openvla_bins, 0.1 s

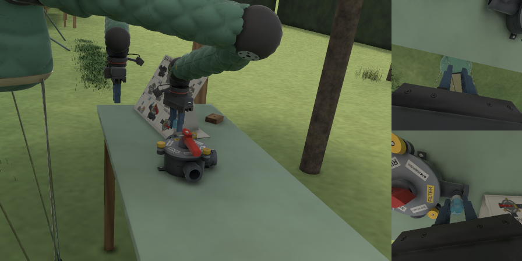R -71 -14 1381, -9 93 36, -68 -32 66, 27. L -284 -115 1374, -9 93 35, 32 36 -88, 21. Base. Camera 596, 9 -93 -36

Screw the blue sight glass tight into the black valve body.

128 132 130 128 128 128 0 128 128 128 128 128 128 50 128 128 128
